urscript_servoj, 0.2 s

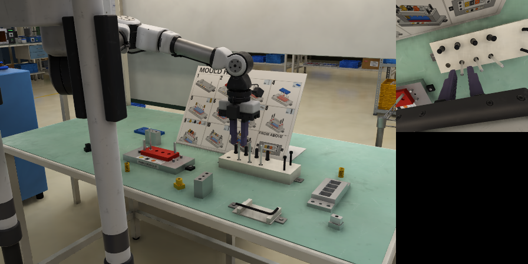R joints -24 100 101 116 85 75 -80, 610 -236 93, 0 -1 -100, -18 -98 1, 22. Torso joints 662. Base. Camera -385 -573 452, 86 41 -30, 42 -91 -2
servoj([-0.4263, 1.7511, 1.7577, 2.0308, 1.4864, 1.3170, -1.3913])
rq_move(205)
set_torso([0.662])
set_base([0.000, 0.000, 0.0000])

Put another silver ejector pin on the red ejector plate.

servoj([-0.4236, 1.7414, 1.7730, 2.0308, 1.5035, 1.3067, -1.3952])
